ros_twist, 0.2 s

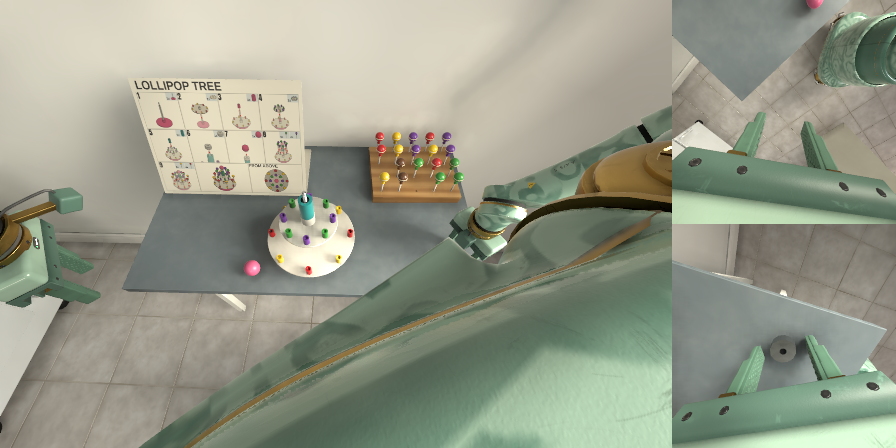R 166 -462 15, 0 0 -100, -100 9 0, 56. L 432 219 233, 0 0 -100, -100 -2 0, 48. Base. Head -33 60. Camera 102 -37 641, 42 -28 -86, -55 -83 0

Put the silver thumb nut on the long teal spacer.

right_twist: {linear: {x: 0.001, y: 0.000, z: 0.002}, angular: {x: 0.00, y: 0.00, z: 0.00}}
right_gripper: {position: 0.019}
left_twist: {linear: {x: 0.000, y: 0.000, z: 0.000}, angular: {x: 0.00, y: 0.00, z: 0.00}}
left_gripper: {position: 0.048}
cmd_vel: {linear: {x: 0.000, y: 0.000}, angular: {z: 0.00}}
head: {pan: 0.00, tilt: 0.00}
